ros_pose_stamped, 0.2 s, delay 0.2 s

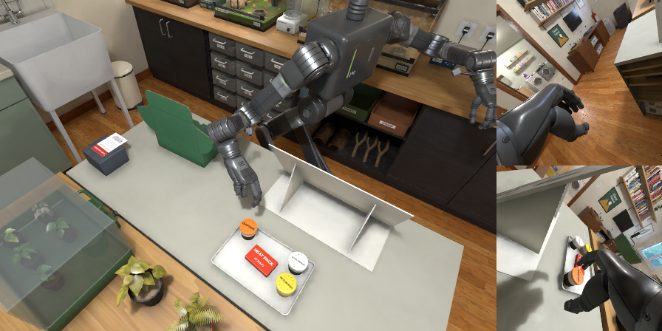R 148 -596 908, 20 -18 -96, 98 4 20, 76, tips 15 1 125, 24 92 126, 6 92 125, -10 40 66, -21 39 60. L 471 241 986, 23 -13 -97, -83 49 -26, 30, tips 15 -25 124, 21 -69 125, 4 -70 125, -12 -70 121, -28 -72 110. Base. Camera 568 -941 1660, -51 43 -75, 63 77 1
right_pose: {position: {x: 0.1480, y: -0.5965, z: 0.9084}, orientation: {x: 0.694, y: 0.706, z: 0.005, w: 0.138}}
right_gripper: {position: 0.0764}
right_thumb: {thumb_x: 0.0150, thumb_y: 0.0006, thumb_z: 0.1248}
right_index: {index_x: 0.0236, index_y: 0.0918, index_z: 0.1255}
right_middle: {middle_x: 0.0062, middle_y: 0.0921, middle_z: 0.1254}
right_ring: {ring_x: -0.0102, ring_y: 0.0401, ring_z: 0.0659}
right_little: {little_x: -0.0214, little_y: 0.0392, little_z: 0.0595}
left_pose: {position: {x: 0.4707, y: 0.2415, z: 0.9856}, orientation: {x: -0.493, y: 0.860, z: -0.112, w: 0.067}}
left_gripper: {position: 0.0296}
left_thumb: {thumb_x: 0.0150, thumb_y: -0.0247, thumb_z: 0.1242}
left_index: {index_x: 0.0210, index_y: -0.0689, index_z: 0.1253}
left_middle: {middle_x: 0.0042, middle_y: -0.0696, middle_z: 0.1253}
left_ring: {ring_x: -0.0125, ring_y: -0.0700, ring_z: 0.1215}
left_little: {little_x: -0.0280, little_y: -0.0717, little_z: 0.1096}
base: {forward: 0.0000, left: 0.0000, turn_left: 0.000}

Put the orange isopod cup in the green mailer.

right_pose: {position: {x: 0.2114, y: -0.6378, z: 0.9007}, orientation: {x: 0.716, y: 0.686, z: -0.015, w: 0.126}}
right_gripper: {position: 0.0666}
right_thumb: {thumb_x: 0.0151, thumb_y: 0.0099, thumb_z: 0.1254}
right_index: {index_x: 0.0236, index_y: 0.0867, index_z: 0.1261}
right_middle: {middle_x: 0.0061, middle_y: 0.0872, middle_z: 0.1252}
right_ring: {ring_x: -0.0102, ring_y: 0.0411, ring_z: 0.0648}
right_little: {little_x: -0.0205, little_y: 0.0393, little_z: 0.0584}
left_pose: {position: {x: 0.4709, y: 0.2412, z: 0.9856}, orientation: {x: -0.493, y: 0.860, z: -0.111, w: 0.067}}
left_thumb: {thumb_x: 0.0143, thumb_y: -0.0246, thumb_z: 0.1242}
left_index: {index_x: 0.0210, index_y: -0.0695, index_z: 0.1253}
left_middle: {middle_x: 0.0041, middle_y: -0.0695, middle_z: 0.1253}
left_ring: {ring_x: -0.0125, ring_y: -0.0706, ring_z: 0.1215}
left_little: {little_x: -0.0280, little_y: -0.0715, little_z: 0.1096}
base: {forward: -0.0002, left: 0.0000, turn_left: 0.000}
